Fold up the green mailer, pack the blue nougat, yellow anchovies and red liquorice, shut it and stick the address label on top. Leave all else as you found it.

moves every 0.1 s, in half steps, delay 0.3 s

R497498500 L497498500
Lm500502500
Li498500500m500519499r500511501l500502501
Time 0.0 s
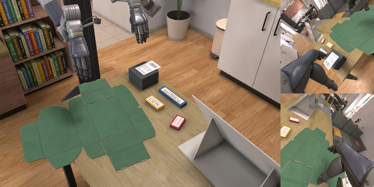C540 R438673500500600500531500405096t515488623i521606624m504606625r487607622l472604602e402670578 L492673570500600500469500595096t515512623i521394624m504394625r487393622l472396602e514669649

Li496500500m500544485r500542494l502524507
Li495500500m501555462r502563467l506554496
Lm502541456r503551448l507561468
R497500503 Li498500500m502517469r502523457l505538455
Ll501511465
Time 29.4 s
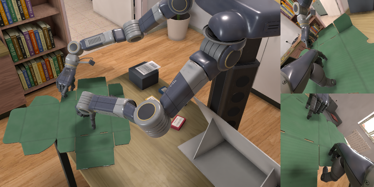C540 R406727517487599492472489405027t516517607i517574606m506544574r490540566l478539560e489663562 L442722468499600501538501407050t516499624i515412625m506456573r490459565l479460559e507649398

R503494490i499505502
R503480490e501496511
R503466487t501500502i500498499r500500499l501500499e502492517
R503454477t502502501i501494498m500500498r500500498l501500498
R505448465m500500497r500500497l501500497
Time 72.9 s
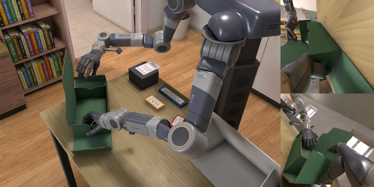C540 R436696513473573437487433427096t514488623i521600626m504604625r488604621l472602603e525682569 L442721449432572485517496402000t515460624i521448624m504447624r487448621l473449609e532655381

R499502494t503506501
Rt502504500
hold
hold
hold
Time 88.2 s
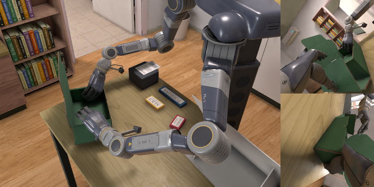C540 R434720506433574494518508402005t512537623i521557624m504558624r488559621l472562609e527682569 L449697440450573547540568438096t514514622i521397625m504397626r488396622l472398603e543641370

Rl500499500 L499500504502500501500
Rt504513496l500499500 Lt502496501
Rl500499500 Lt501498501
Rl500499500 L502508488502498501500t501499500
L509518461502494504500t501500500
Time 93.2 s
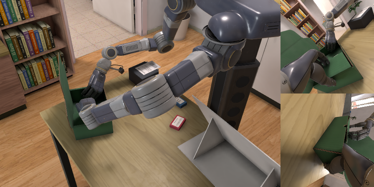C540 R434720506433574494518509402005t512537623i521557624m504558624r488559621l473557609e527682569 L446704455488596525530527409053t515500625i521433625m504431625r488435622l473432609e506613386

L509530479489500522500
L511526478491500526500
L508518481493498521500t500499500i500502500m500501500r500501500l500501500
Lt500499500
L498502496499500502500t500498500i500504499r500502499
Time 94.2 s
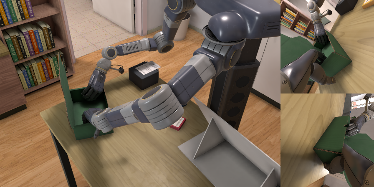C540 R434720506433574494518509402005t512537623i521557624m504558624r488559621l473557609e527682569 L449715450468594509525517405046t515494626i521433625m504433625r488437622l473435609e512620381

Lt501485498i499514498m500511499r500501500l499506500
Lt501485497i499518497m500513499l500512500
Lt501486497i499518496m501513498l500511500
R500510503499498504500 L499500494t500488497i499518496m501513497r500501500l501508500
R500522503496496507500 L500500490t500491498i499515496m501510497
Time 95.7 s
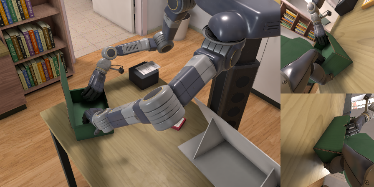C540 R434720505433574494519509402005t513538623i521558624m504558624r488559621l472557609e527682569 L449715450466593509524518405020t516481624i522446627m504446627r488439621l472450609e513621380

L485516474489488535500t501493499i500509496m500506497l502503499
L483518473491490529500l503505498
L485520474492492516500r500501500
L486524476492492509500t500493498l501503499
L487528479494494508500
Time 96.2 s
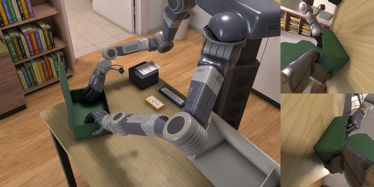C540 R434720505433574494518509402005t513538623i521558624m504558624r488559621l473557609e527682569 L448716449439579500525519405010t516474623i520450625m504449626r488440621l471447610e530642375

L489530478493494505500r500501500
R499526504 L489536478493496505500
L489538478495496506500
Lr500501500
hold
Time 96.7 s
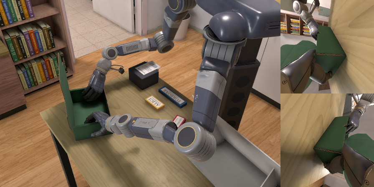C540 R434720505433574495518509402005t513538623i521558624m504558624r488559621l473557609e527682569 L447718448432573495526517405005t515473622i521454624m504451625r488441621l471447610e535650377

hold
Lr500501500
hold
hold
Lr500501500
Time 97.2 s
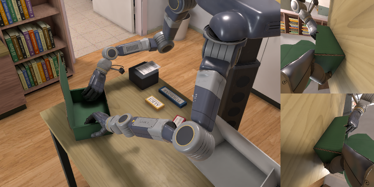C540 R434720505433574495518509402005t513538623i521558624m504558624r488559621l473557609e527682569 L447719448433574494526516405005t514473622i521454624m504451625r488442621l471447610e534649377

hold
hold
L490528481t501497500i500503499m500502499l501502499
L492526481t500499500i500499500m500501500l500500501
L492524481t500501500i500498501m500499500r500498500l500498500
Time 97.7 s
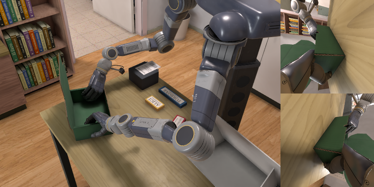C540 R434720505433574495518509402005t513538623i521558624m504558624r488559621l473557609e527682569 L447719448433574494526516405005t514473622i521454624m504451625r488444621l471447610e534649377

L496518483t500503500i500498501m500497500r500496500l501499499
L497504485499500504500t500505500i500496501m500497499r500495500l500497499
L500486487501504498500t500508500i500490500m500486501r500492500l500491499
L505456491505506491500t501505501i500482500m500487500r500492500l500487499
L510430498508506484500t501501502i500482499m501488499l500489499
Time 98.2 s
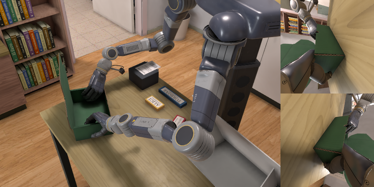C540 R434720505433574495518509402005t513538623i521558624m504558624r488559621l473557609e527682569 L447719447433574492528515405010t513474623i521451625m504448625r488442621l472444611e534649376

L512420505508508478500t501496501i499487497m500494499l500493498
L509424502509506476500t501494501i500498499m500498500l501498499
L499436470517500480500t501495500i500503500l500501500
L489452431527492483500m500501500
L484458412531488487500i500502501m500501500
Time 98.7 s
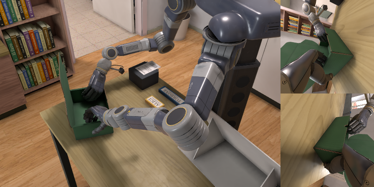C540 R434720505433574494519509402005t513538623i521558624m504558624r488559621l473556609e527682569 L450706446443582498526515405033t514479624i521430625m504432625r488433621l472429609e525625372

L483460411531486487500t500499500
L477462418529486487500
L470468429526486485500
L453482451521484484500
L433494471517482483500
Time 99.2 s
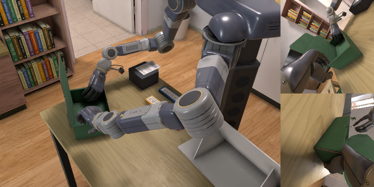C540 R434720505433574494519509402005t513538623i521558624m504558624r488559621l473556609e527682569 L448692429456588515535532412027t515474624i521432625m504433625r488432621l472430609e533612368

L426498480515482481500
L430498484514482483500
L458498491
L486500499503496497500
hold
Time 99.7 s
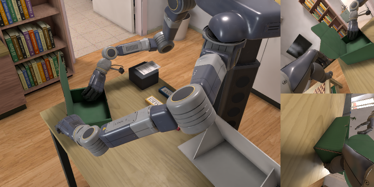C540 R434720505433574494519509402005t513538623i521558624m504558624r488559621l473556609e527682569 L435687416466590527554542427026t515474624i521432626m504433625r488432621l472430609e526611371

hold
L488504534
L480504562499500502500
L510502554500500503500
L545500530503498505500
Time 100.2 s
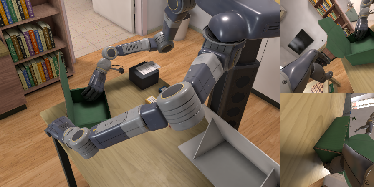C540 R434720505433574494519509402005t513538623i521558624m504558624r488559621l473556609e527682569 L430687415469591529559542431026t515474624i521432626m504433625r488432621l472430609e522611373

L563500524505494507500
L562502535506488505500
L552502550505480504500
L543500561503476503500
L528500570502474501500
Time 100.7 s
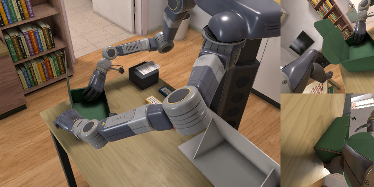C540 R434720505433574493519509402005t513538623i521558624m504558624r488559621l473556609e528682569 L436687425465589530559546433026t515474624i521433626m504433625r488432621l472430609e528614370

L514500574500472500500
L497500576497470497500
L483498574495472493500i501498500
L475500575493474489500
L469502573493476486500
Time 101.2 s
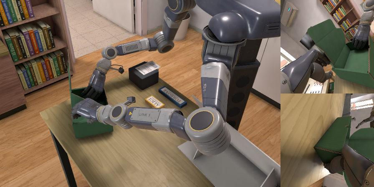C540 R434720505433574492520508402005t513538623i521558625m504558624r488559621l473556609e527682569 L445687440457587523572549450025t515474624i520434625m504433625r488432621l472430609e540629367

L457508558493484486500e411500548
L448510538495494488500m500498501e420474540
L461508519m500497501e451476525
L484504507500500497500r500499501e482490509
Li500501500m500499500
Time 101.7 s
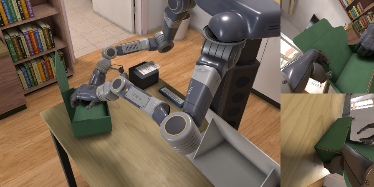C540 R434720506433574492520508402005t513538623i521558625m504558624r488559621l473556609e527682570 L439687457462592509585539466025t515474624i521432625m504435625r488432621l472430609e523639378

L499500502r500497501
hold
Lr499497501
Lm500501500
Lr499497501
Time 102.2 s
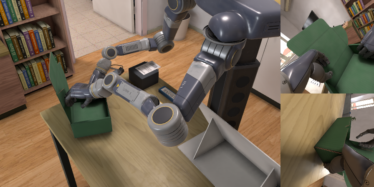C540 R434720506433574493519508402005t513538623i521558624m504558624r488559621l473556609e527682569 L434688459465593508587536466026t515474624i521433625m504432625r488434621l472430609e517636381

hold
Lr500497500
L503502503t500502500i500498500m500498500r500495500l500498500
L537502512
L575502523r500495500
L590500523501498498500m500499500e539532488
Rt503510497i500495499m500498500 L585502516504494495500r500501500
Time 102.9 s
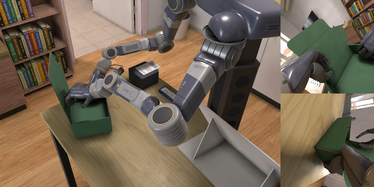C540 R434720506433574493519508402005t513538623i521558624m504558624r488559621l473556609e527682569 L435688459465593508587536466026t515474624i521433625m504433625r487432622l472430609e517637381

R502522501t501503499i500498500m500499500 L559508489516482487500r500502500
R503518500t500499500i500501500m500501500r500501500l500501500 L533512460528470479500r500503500
R504514498t500498500i500502500m500502500r500503500l500503500 L520514447532466474500
R507508498t500497500i500503500m500504500r500504500l500504500 L520514444532464474500e558506480
R510494500497496503500t500496500i500504500m500505500r500505500l500505500 L520512444532464474500
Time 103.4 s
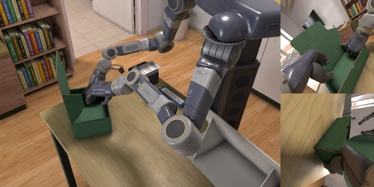C540 R434720506433574494519509402006t513537623i521559625m504558625r488559621l473556609e528682569 L455689462468594511590534474030t515475624i521431625m504431625r487428622l472428609e528646378

R512478502494496498500t501492500i500508500m500506500r500506500l499510500 L522512445533464475500
R513450503490496490500t502491500i500506500l500508500 L523512447533464475500
R516428506491494480500t502494501m500503501l500507500 L519514448529466477500t500505500i500495500m500496500r500495500l500496500
R515420507492494475500t501498501m500502501 L490518468517478486500t500513500i500487500m500487500r500489500l501490500e507500498
R507424511492496472500 L456524490t500520500i500479500m500481500r501485501l501484500e465500505
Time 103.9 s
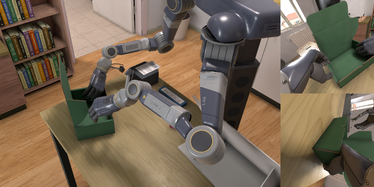C540 R435718505435576492521508403017t513531624i521564625m504564624r488565621l472563609e528682570 L460693447483593532598513514030t515476624i521431625m504431625r487430622l472428609e545649373

R476442535486504473500 L442524501501500498500t500524500i500475500m500476500r500480500l500481497
R445458561482512475500 L445522504t500519500i499485500m500481499r500483500l500485496
R433462572479516478500e451458525 L466512503t500512500i500490500r500485499
R433462572479516478500 Li500496500
R433462575479516478500 Lm500499500
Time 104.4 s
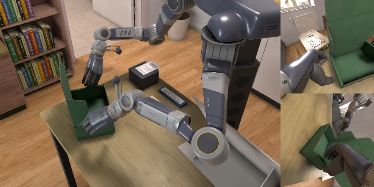C540 R437700509454587483523493403026t515526625i521567625m504567625r488568621l472570609e516675578 L455698441487589543595499530070t515495625i521409626m504411626r488414623l473411609e545650373

R432464566479516478500
R429474532481516476500
R427486494480518473500
R426494473482520472500
R433496471485518474500
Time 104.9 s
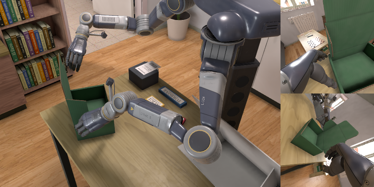C540 R419690528470591471505471405026t515526625i521567625m504567625r488568621l472570609e503663582 L451699441487589543595499530092t515507625i521400626m504400625r488399622l473403606e542650374

R461496481490512484500 L503500500
R489498494
hold
hold
hold
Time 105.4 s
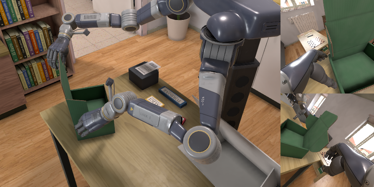C540 R402687523487590459483457411026t515526625i521567625m504567625r488568621l472570609e486653572 L450700441487589543595499530092t515507625i521400626m504400625r488399622l473403606e542650375

hold
L501500498
R504500501 L503498497
hold
hold
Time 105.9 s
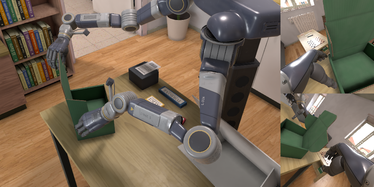C540 R401687523486590459483457411026t515526625i521567625m504567625r488568621l472570609e486653572 L451700441487589543595499530092t515507625i521400626m504400625r488399622l473403606e542650375

hold
R505500491 L504504511
R506498484 L506506521500498500500
R507498479e498500499 L507508526
R505498478e496496499 L507508524500498500500
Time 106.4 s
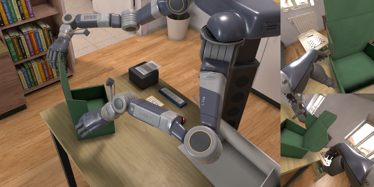C540 R402687523486590459483457411026t515526625i521567625m504567625r488568621l472570609e486653573 L451699441487589543595499530092t515507625i521400626m504400625r488399622l473403606e542650374

R504498480500500500500e497498495 L504512514500498500500
R505498478 L502518507
R507498479500498500500 L500520503
R505498481 L503524503
L505524504t499498500
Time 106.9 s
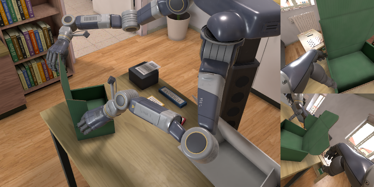C540 R402687518486590459483457411026t515526625i521567625m504567625r488568621l472570609e486654572 L452702446487589543595499532092t515507625i521400626m504400625r488399622l473403606e541655378

Lt497497500
R500500500 Lt496497500
Lt495496500i498501499
R504500501 Lt494494501
R527500512497500500500
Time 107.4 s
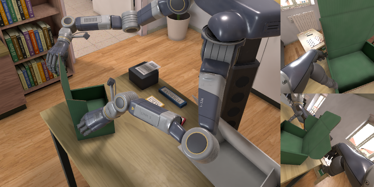C540 R403687514487590459484457411026t515526625i521567625m504567625r488568621l472570609e486654571 L451703446487589544595498532095t518509624i522399626m504400625r488399622l473403605e541655378

R552500522494502501500 Lt493492502i499503501
R568500518492508501500
R573500503492516501500i500500501 Lt492490501i499504501
R572500485494522501500e592562514 Lt491490501i498504501
R568498471496524502500 Li498504501
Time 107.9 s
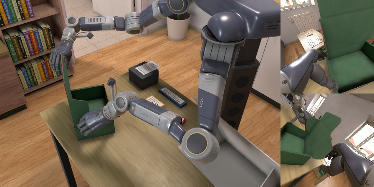C540 R409687516486589457483456412026t515526625i521567625m504567625r488568621l472570609e492659574 L451703446486589544595499532096t518511623i521398624m504400625r488399622l473403606e542655378

R561496454499526502500 Lt491488502
R552498440501528498500
R540500427505526497500t502506499 Lt492487502i501502501
R528500419508526494500 Lt494486503i501501501
R527504408510522490500i502507501 Lt496485503
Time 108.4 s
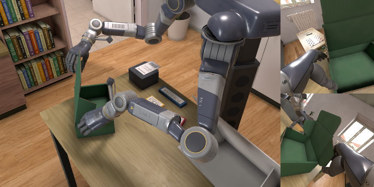C540 R426687513475587458465451420030t514521625i520567626m504567625r488568621l472570609e516675576 L451703446488589544595497532095t515511623i519400625m504400625r488399622l473403606e541654378

R523512400512516489500t505503500i502511503 Lt500483503i502500500
R505522400510506488500t507503500i502516504 Lt507490504i503502501l499497499
R469510441511506493500t502501500i501503500 Lt507505500i499504501
R474504471t500499500i500498499 Lt505509499i497505501
R491502492503500500500 Lt503505499
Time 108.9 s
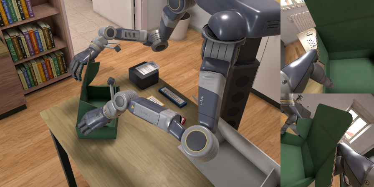C540 R433686495471591470444459428025t514527624i521566625m504567625r488568621l472570609e519681568 L452704446487589543595498532087t508500625i522396625m504400625r488399622l473403605e541655378

Rt499499500 Li496505500
Rt499499500 Li496506501
Li495507501
Li495508502
Li494509502
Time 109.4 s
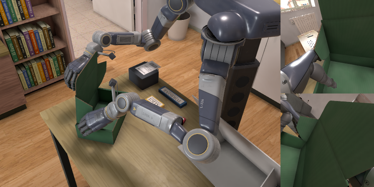C540 R428688487474593476441465427025t516527624i521568625m504567625r488568621l472570609e510677566 L451704446484589543595501532093t514506625i524396624m504400625r488399622l472400604e543657379

hold
Li494510502
Li495511503
R501498506500498500500e497494510 L504510498t501500500
R490500534497490500500 L506492499i495512503e484482492
R479500566496480502500 L506476499498502493500i495511502
R475498583495476503500 L504478495498514496500
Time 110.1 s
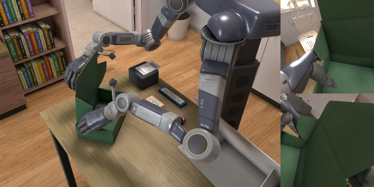C540 R428688487474593476442464427026t515526624i521568625m504567625r488568621l472570609e510677566 L451704446484589543595502532093t514506625i522397625m504400625r488399622l472400604e543657379

R476496586495476503500 L505488491496526499500i498502500
R475498583493476502500 L504498485494532501500i502497499
R475498581494476501500 L503500487493534502500i504493499
R475498581496476502500 L500500487493532502500i505492499e474424478
R475498581495476503500 L500498487493532502500e467416483
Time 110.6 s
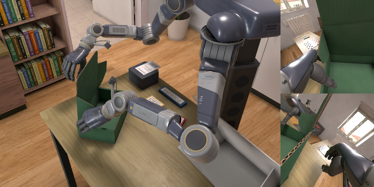C540 R422688505477592468457461419026t515526624i521568625m504567625r488568621l472570609e510673575 L452700445491590542598500519087t515506625i516408627m504400625r488399622l472400604e540649375

R475498581495476503500 L500498487493534502500i501498499e464416491
R477498575495476503500 L499498486495534503500
R489498545 L496498486495532503500
R499498514500496500500 L496498486493530502500
L499500492495528503500
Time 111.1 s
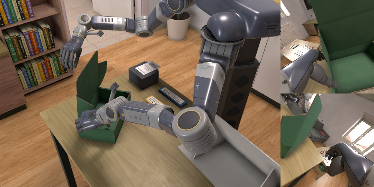C540 R416687527484589458477455414026t515526624i521568625m504567625r488568621l472570609e503665580 L452701441502593537599503488091t515506625i521400626m504400625r488399622l472400604e533629369

L501506493498524506500
L503524497503510513500e517544501
L506536502506498515500e520540501
L506526502504496511500e514530501
Le503514503
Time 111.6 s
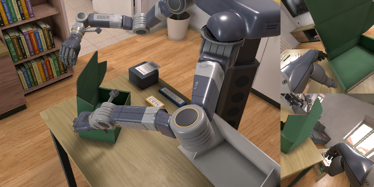C540 R415687530485589457481454413026t515526624i521568625m504567625r488568621l472570609e500662580 L451702438507594532593506464091t515506625i521400625m504400625r488399622l472400604e532628370

hold
hold
Li499502501
hold
R499498502
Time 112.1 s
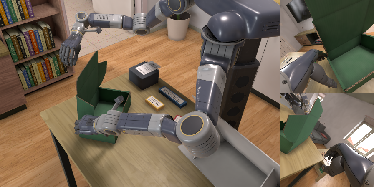C540 R415687530485589457481455413026t515526624i521568625m504567625r488568621l472570609e500662580 L451705438498594535593514466092t515506625i522399625m504400625r488399622l472400604e536633370

hold
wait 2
L505508504495492496500i498502500
L506508508495484496500e467454502
L510508513497482495500e487490503
L511508515497480495500i498503501
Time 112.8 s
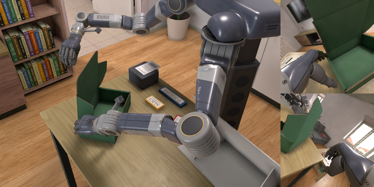C540 R414687530485589457481455413026t515526624i521568625m504567625r488568621l472570609e499662580 L451705438498594535593515466092t515506625i522399625m504400625r488399622l472400604e536633370

L511508515495474496500
L509508515495468496500
L504506514493466496500t502501499
L503506513493468496500i498505501
L503506513494468495500t503501500
